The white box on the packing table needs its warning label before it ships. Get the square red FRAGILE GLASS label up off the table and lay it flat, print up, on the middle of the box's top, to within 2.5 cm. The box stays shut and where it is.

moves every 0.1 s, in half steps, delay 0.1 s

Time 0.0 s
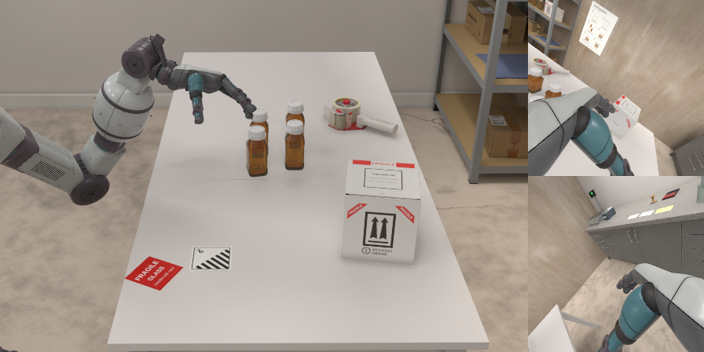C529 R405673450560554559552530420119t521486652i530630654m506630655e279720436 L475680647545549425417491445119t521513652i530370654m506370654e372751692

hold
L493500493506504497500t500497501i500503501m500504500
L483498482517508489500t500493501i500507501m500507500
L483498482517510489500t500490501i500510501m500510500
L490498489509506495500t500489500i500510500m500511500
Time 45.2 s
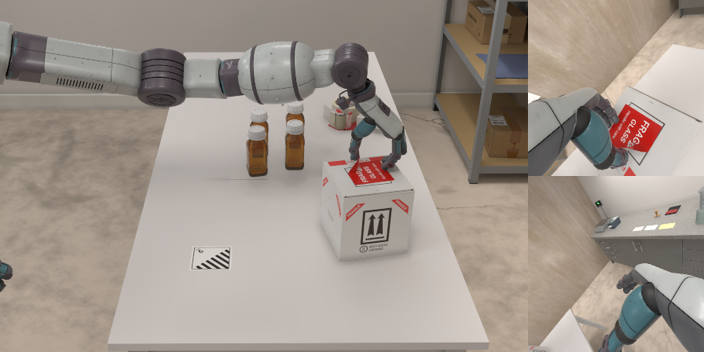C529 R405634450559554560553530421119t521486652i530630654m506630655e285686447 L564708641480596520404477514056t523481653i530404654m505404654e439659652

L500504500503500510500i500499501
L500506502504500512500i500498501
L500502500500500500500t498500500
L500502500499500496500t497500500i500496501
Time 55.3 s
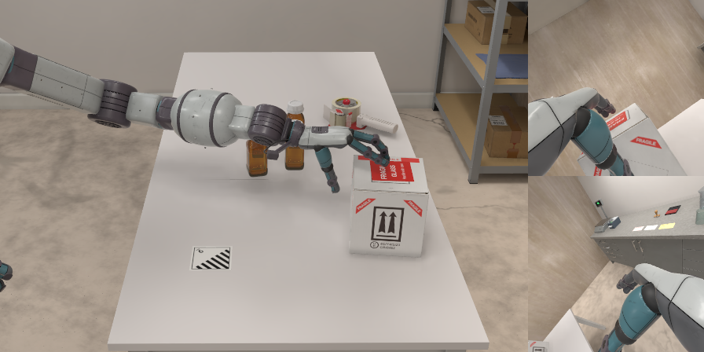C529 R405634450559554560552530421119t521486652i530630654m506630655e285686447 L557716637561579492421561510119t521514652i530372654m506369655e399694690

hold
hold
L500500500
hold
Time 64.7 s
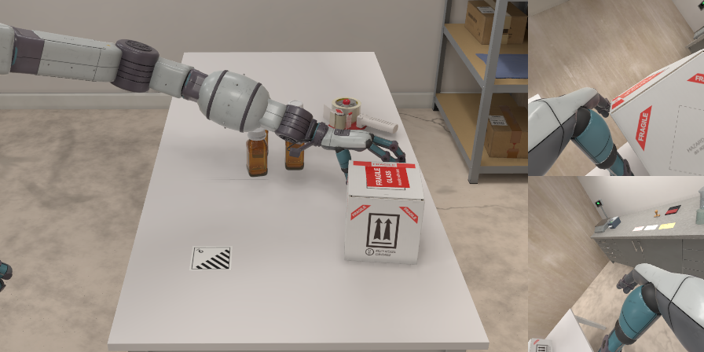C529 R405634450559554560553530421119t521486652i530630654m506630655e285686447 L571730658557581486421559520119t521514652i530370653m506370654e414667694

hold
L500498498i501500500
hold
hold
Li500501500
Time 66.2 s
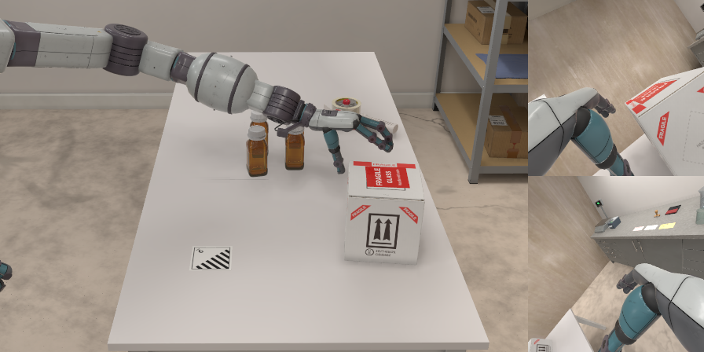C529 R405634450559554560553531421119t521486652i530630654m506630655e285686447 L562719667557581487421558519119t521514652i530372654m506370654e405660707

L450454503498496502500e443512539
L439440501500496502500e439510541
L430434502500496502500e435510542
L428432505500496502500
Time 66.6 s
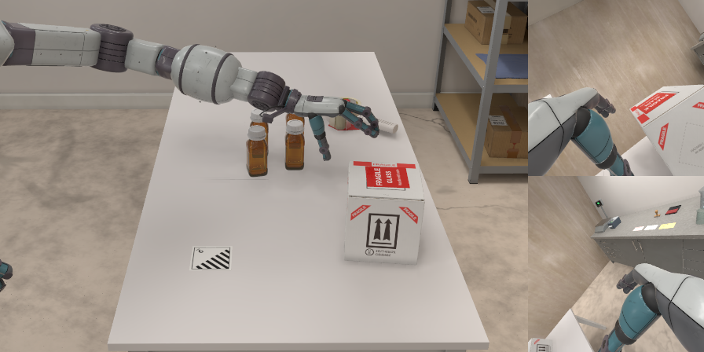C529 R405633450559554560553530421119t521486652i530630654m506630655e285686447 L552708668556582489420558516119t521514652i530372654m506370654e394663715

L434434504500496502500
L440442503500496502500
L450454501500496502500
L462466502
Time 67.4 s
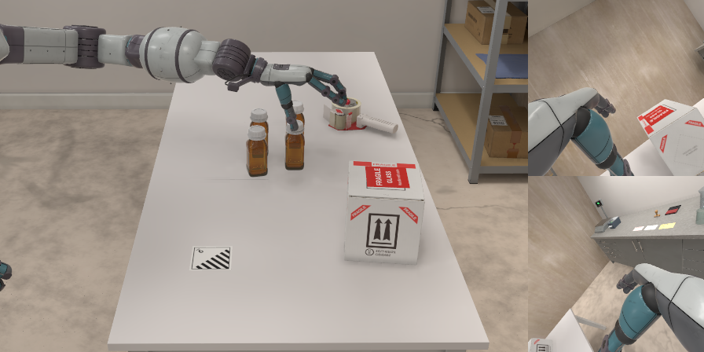C529 R405633450559554560553530421119t521486652i530630654m506630655e285686447 L532689670556582492419557513119t521514652i530372654m506370654e376665724

hold
hold
L498500500
hold
hold
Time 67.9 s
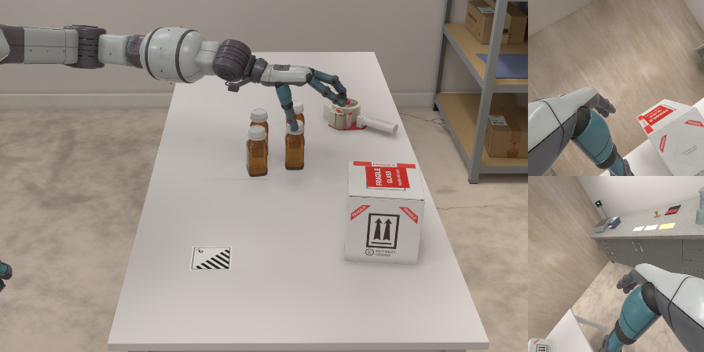C529 R405633450559554560553530421119t521486652i530630654m506630655e285686447 L532689670556583491418556513119t521514652i530372654m506370654e376665724

hold
hold
hold
hold
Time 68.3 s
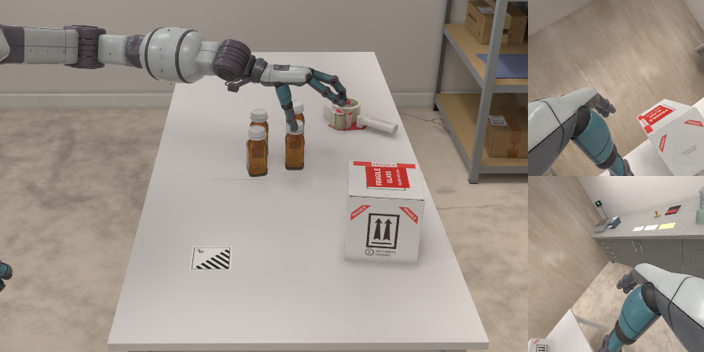C529 R405633450559554560553530421119t521486652i530630654m506630655e285686447 L532689670556583491418556513119t521514652i530372654m506370654e376665724

hold
hold
hold
hold
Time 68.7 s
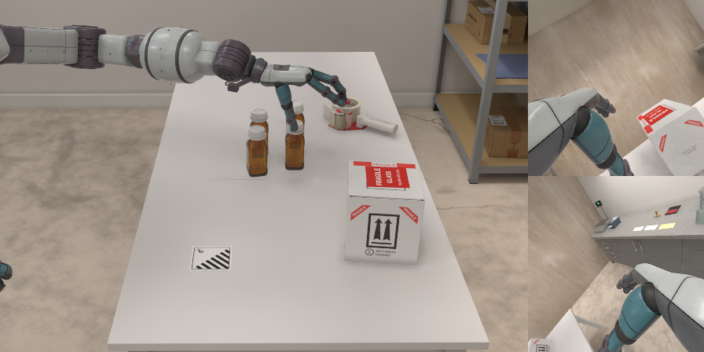C529 R405633450559554560553530421119t521486652i530630654m506630655e285686447 L532689670556583491418556513119t521514652i530372654m506370654e376665724

done
